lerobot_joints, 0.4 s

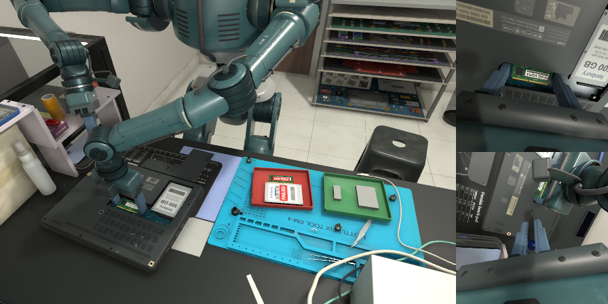R joints 98 65 -110 128 -106 57 -60, 416 -197 170, 32 26 -91, 73 55 41, 10. L joints 76 -12 -104 49 -92 73 -119, 480 -99 27, -2 0 -100, 4 100 0, 76. Torso joints 412. Base. Camera 824 327 625, -69 -28 -67, -35 94 -3
{"right_j1.pos": 98.3, "right_j2.pos": 65.2, "right_j3.pos": -109.6, "right_j4.pos": 128.0, "right_j5.pos": -106.4, "right_j6.pos": 56.5, "right_j7.pos": -60.0, "right_grip.pos": 9, "left_j1.pos": 75.7, "left_j2.pos": -11.7, "left_j3.pos": -104.4, "left_j4.pos": 49.4, "left_j5.pos": -92.4, "left_j6.pos": 73.0, "left_j7.pos": -119.5, "left_grip.pos": 69, "t1.pos": 411.7, "forward.pos": 0.0, "left.pos": 0.0, "turn_left.pos": 0.0}

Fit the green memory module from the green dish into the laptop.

{"right_j1.pos": 98.3, "right_j2.pos": 65.2, "right_j3.pos": -109.6, "right_j4.pos": 128.1, "right_j5.pos": -106.4, "right_j6.pos": 56.5, "right_j7.pos": -60.0, "right_grip.pos": 0, "left_j1.pos": 75.9, "left_j2.pos": -11.5, "left_j3.pos": -104.3, "left_j4.pos": 49.8, "left_j5.pos": -92.3, "left_j6.pos": 73.2, "left_j7.pos": -119.2, "left_grip.pos": 67, "t1.pos": 411.6, "forward.pos": 0.0, "left.pos": -0.1, "turn_left.pos": 0.0}
